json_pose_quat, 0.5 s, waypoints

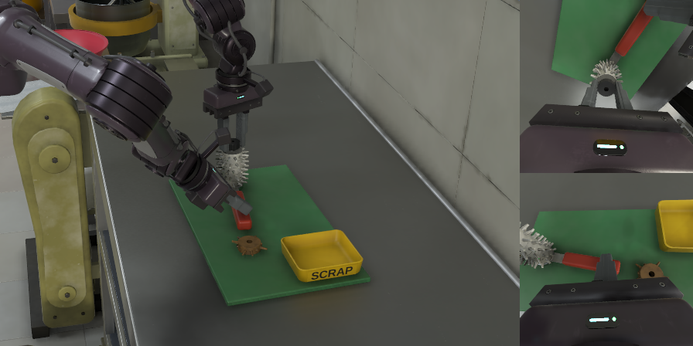R 505 -151 47, 72 13 -68, 17 -99 -1, 0. L 516 -2 111, 0 0 -100, -92 -40 0, 30. Base. Camera 155 -1512 872, 24 85 -47, 97 -25 3
{"right": {"position": [0.505, -0.151, 0.047], "rotation": [0.038, -0.913, -0.077, -0.399], "gripper": 0.000}, "left": {"position": [0.516, -0.002, 0.111], "rotation": [0.002, -0.836, 0.549, 0.000], "gripper": 0.030}, "base": [0.000, 0.000, 0.000]}

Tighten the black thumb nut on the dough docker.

{"right": {"position": [0.501, -0.153, 0.033], "rotation": [0.038, -0.919, -0.078, -0.384]}, "left": {"position": [0.517, -0.002, 0.111], "rotation": [0.001, -0.427, 0.904, 0.000], "gripper": 0.000}}
